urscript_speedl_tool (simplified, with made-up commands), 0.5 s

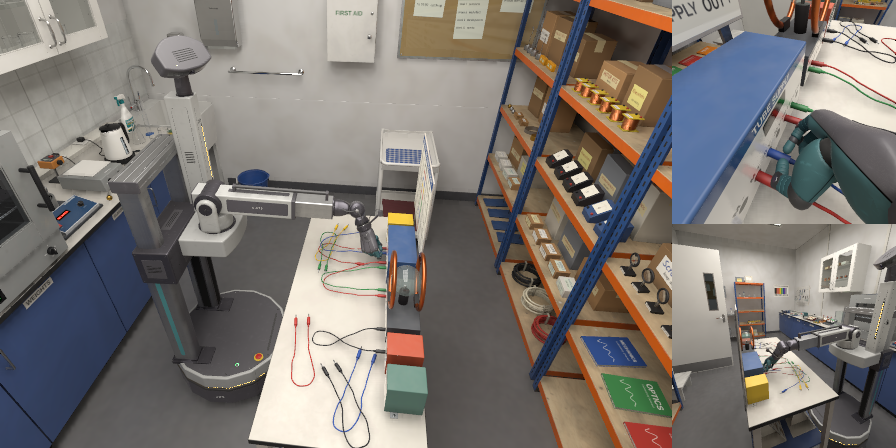R 208 1116 1313, 54 81 22, -5 30 -95, 0, tips 17 36 105, 19 58 103, 7 32 70, -8 29 65, -17 31 57. Base. Camera 1152, 0 59 81, 100 -1 0

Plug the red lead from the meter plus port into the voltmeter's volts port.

speedl(in_tool([-0.022, -0.015, -0.075, -0.49, -0.10, -0.29]), a=5)
rq_move(235)
set_thumb([0.003, -0.014, 0.000])
set_index([-0.001, 0.018, 0.004])
set_middle([-0.002, 0.004, 0.017])
set_ring([-0.002, 0.002, 0.015])
set_little([-0.003, 0.002, 0.019])
set_base([0.000, 0.000, 0.000])
